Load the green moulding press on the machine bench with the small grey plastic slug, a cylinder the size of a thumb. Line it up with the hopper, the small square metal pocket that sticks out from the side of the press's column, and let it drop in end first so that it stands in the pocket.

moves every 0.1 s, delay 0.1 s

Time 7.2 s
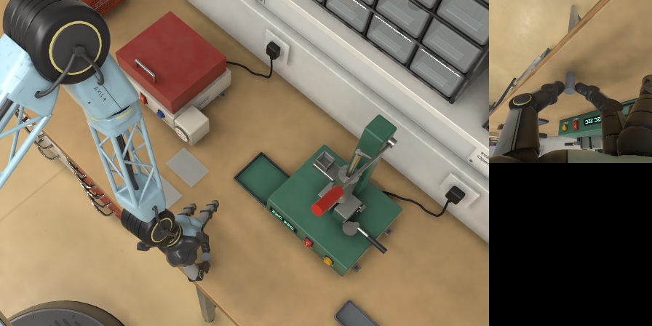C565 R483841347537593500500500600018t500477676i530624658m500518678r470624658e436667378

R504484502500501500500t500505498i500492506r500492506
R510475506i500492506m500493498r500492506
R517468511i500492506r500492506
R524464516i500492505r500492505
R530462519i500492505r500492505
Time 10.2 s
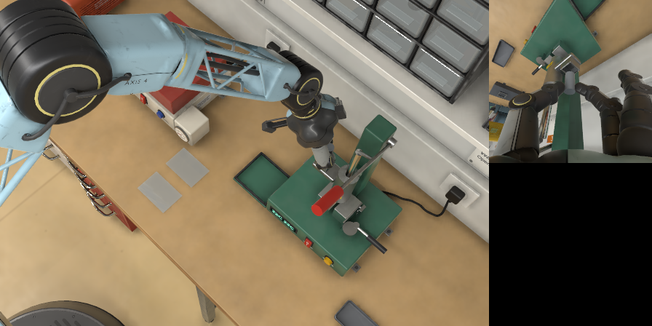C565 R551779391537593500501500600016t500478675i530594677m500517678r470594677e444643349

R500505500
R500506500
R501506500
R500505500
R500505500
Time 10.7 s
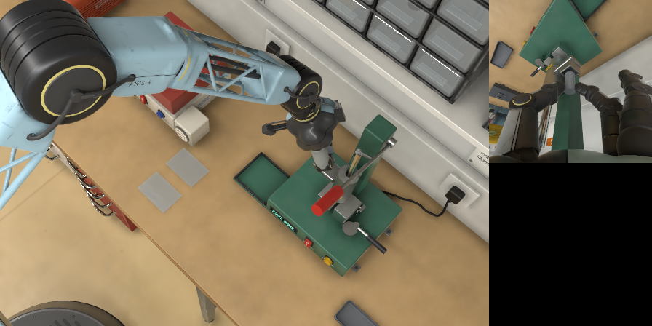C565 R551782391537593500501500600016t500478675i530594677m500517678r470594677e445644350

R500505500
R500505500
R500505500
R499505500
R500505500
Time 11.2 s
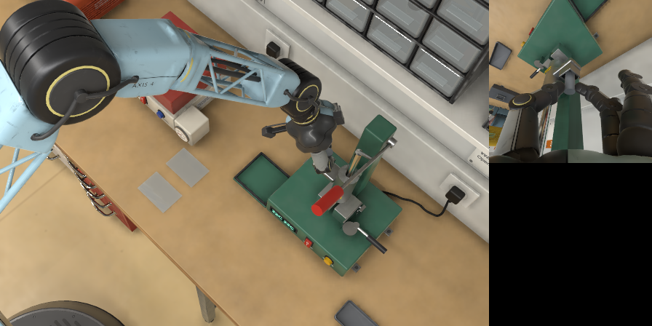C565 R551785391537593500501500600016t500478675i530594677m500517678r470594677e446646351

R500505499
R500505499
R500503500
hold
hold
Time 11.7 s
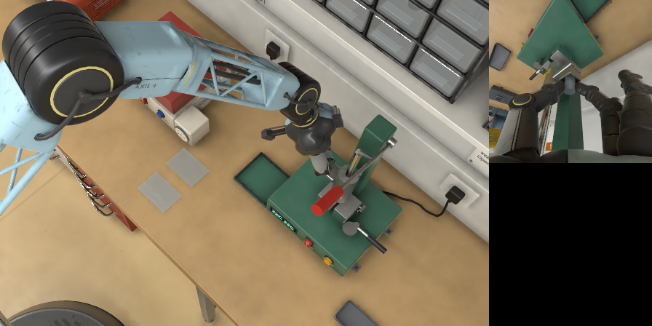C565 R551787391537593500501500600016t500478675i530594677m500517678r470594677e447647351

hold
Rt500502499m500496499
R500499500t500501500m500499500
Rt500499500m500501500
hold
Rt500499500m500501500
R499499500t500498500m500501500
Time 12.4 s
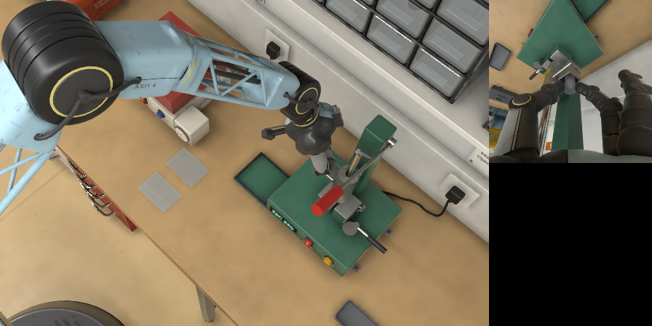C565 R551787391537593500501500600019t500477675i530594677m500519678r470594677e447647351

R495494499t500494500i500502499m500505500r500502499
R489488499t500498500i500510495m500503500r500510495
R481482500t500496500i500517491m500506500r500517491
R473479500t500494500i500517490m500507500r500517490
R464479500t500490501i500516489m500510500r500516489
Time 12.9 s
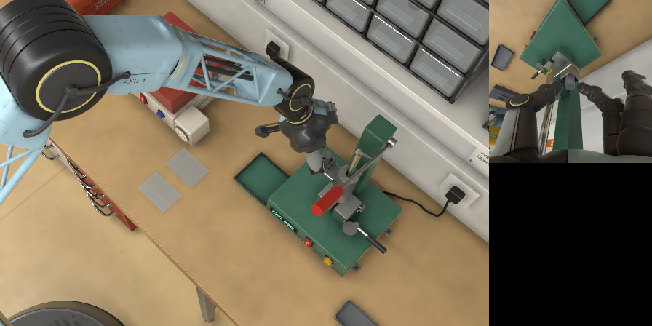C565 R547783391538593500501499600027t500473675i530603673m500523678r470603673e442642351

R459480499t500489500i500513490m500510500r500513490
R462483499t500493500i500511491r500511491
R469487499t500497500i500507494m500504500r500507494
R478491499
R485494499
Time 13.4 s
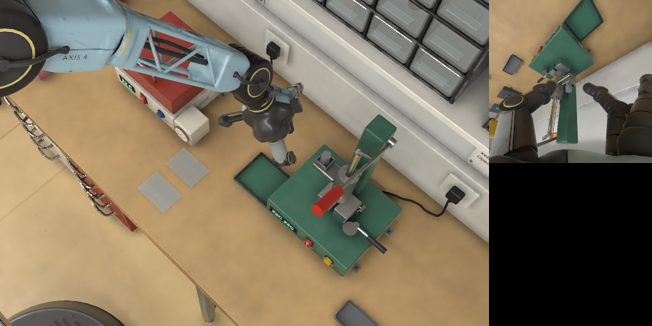C565 R527773391538593501500499600049t500462676i530623659m500535678r470623659e427629350

R492497500i500501499r500501499
hold
hold
hold
hold
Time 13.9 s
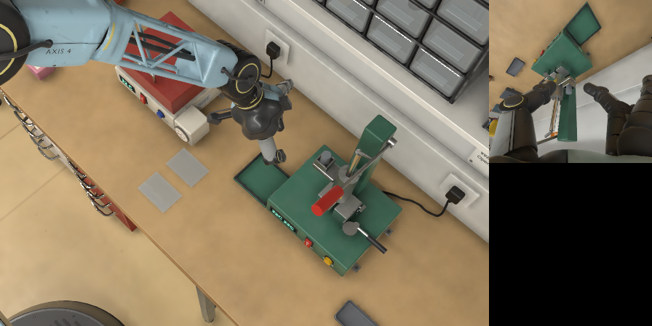C565 R523771391538593500501500600050t500462676i530624657m500535678r470624657e424627350

hold
hold
hold
hold
hold
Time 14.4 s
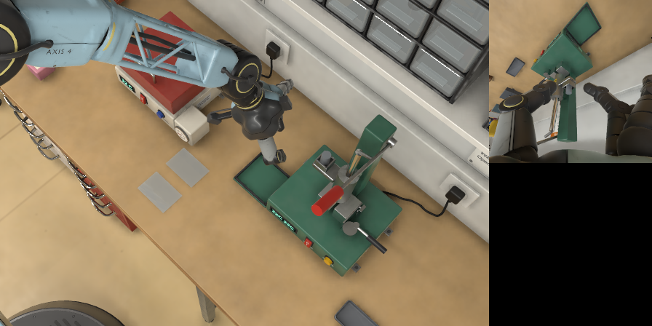C565 R523771391537593500501500600050t500462676i530624657m500535678r470624657e424627350

hold
hold
hold
hold
hold
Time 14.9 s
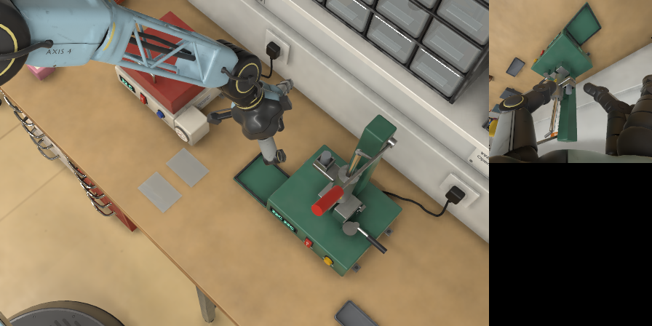C565 R523771391537593500501500600050t500462676i530624657m500535678r470624657e424627350

done
